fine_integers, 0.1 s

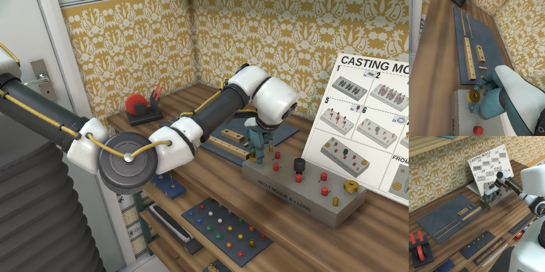R 493 -454 62, 1 1 -100, 64 77 2, 13, tips 13 27 124, 16 65 125, 7 44 72, -10 41 65, -22 40 59. Base. Camera -99 -854 522, 63 61 -48, 65 -75 -10
49299,-45376,6186,10730,29437,290,1272,1320,2698,12443,1632,6539,12526,681,4400,7210,-973,4088,6505,-2172,4042,5860,0,0,0

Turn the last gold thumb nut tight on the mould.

49272,-45353,6266,10741,29431,284,1389,1715,2506,12443,1458,6788,12527,679,4396,7215,-975,4088,6431,-2156,4043,5866,-7,-3,0
